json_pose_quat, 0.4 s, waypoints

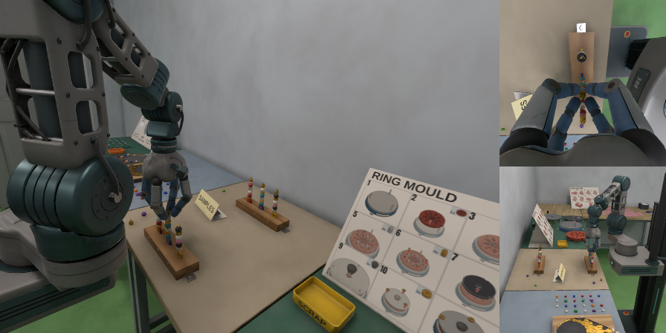R 298 -11 128, 0 0 -100, -69 72 0, 18, tips 0 -18 157, 19 0 158, 0 18 158, -19 0 158. Base. Camera 79 -560 442, 64 71 -31, 76 -65 7
{"arm": {"position": [0.298, -0.011, 0.128], "rotation": [0.001, 0.373, -0.928, 0.000], "gripper": 0.018, "thumb": [0.000, -0.018, 0.157], "index": [0.019, 0.000, 0.158], "middle": [0.000, 0.018, 0.158], "ring": [-0.019, 0.000, 0.158]}, "base": [0.000, 0.000, 0.000]}

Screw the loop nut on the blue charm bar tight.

{"arm": {"position": [0.298, -0.011, 0.129], "rotation": [0.001, 0.761, -0.649, 0.000], "gripper": 0.017, "index": [0.019, 0.000, 0.157]}}
